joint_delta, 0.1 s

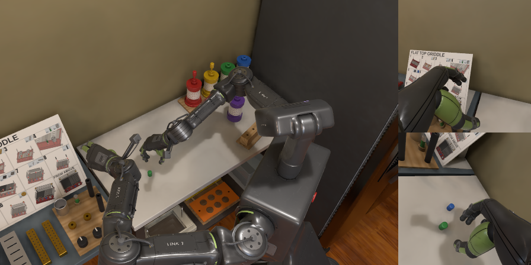R joints 87 33 -105 104 46 -60 76, 522 -76 904, 0 1 -100, 98 20 0, 41, tips 14 19 124, 24 75 126, 6 75 125, -10 40 66, -22 39 59. L joints 107 43 -113 108 30 -43 124, 606 94 1084, 39 -52 -76, -92 -25 -30, 80, tips 15 1 124, 23 -94 125, 6 -94 125, -10 -40 66, -22 -39 60. Torso joints 442. Base. Camera -28 694 2148, 28 -60 -75, -88 -48 5

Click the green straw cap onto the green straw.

R478452505472484493513499t500500500i500500500r500500500l500500500 L501500500500501500500501t500500500i500499500m500499500r500500499l501500500 B500500500
